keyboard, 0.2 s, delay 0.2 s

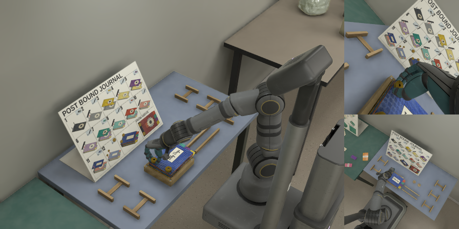R -24 1201 1163, 1 100 -1, -82 1 57, 16, tips 13 25 104, 18 54 105, 4 55 105. Base. Camera 1264, 2 64 76, 100 -4 0

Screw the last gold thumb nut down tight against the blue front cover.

> e22 x15 index 0 -1 -1
